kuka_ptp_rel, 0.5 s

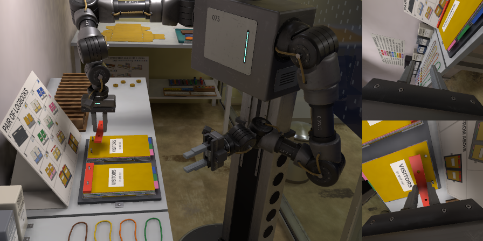R joints 90 38 -110 114 -72 -8 -71, 455 -264 939, 0 0 -100, 83 -56 0, 23. L joints -12 17 -70 128 69 -7 -109, 366 113 969, 99 -6 -10, -10 1 -100, 40. Torso joints 826. Base. Camera 1024 861 1616, -57 -68 -46, -78 62 5

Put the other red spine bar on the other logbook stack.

R: PTP_REL {A1 -1.72, A2 -3.05, A3 0.04, A4 -4.36, A5 1.21, A6 -0.03, A7 -3.93}
R: GRIP(11.8)
L: PTP_REL {A1 0.03, A2 0.12, A3 0.04, A4 0.01, A5 -0.01, A6 -0.06, A7 0.16}
